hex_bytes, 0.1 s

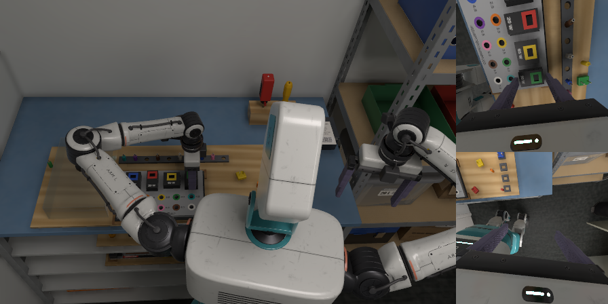R 403 818 533, 0 100 0, 99 0 -16, 128. L -50 1105 775, 0 100 0, -7 0 100, 74. Base. Camera 2030, 5 78 62, 100 -7 0

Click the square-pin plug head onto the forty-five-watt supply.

8008008008008008000007258297B58088077FF6B5800800800
